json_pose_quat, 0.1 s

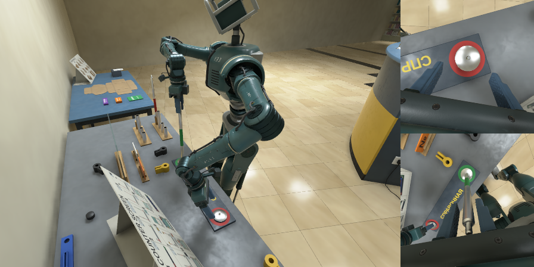R 306 136 332, -1 -1 -100, -36 -93 1, 30. L 206 485 76, -44 7 -90, 17 99 0, 82. Base. Camera 308 999 721, -10 -85 -52, -99 11 0
{"right": {"position": [0.306, 0.136, 0.332], "rotation": [0.005, 0.983, -0.184, -0.004], "gripper": 0.030}, "left": {"position": [0.206, 0.485, 0.076], "rotation": [0.226, -0.081, -0.971, -0.018], "gripper": 0.082}, "base": [0.000, 0.000, 0.000]}

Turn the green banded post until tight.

{"right": {"position": [0.304, 0.136, 0.332], "rotation": [0.004, 0.999, 0.033, -0.007]}}
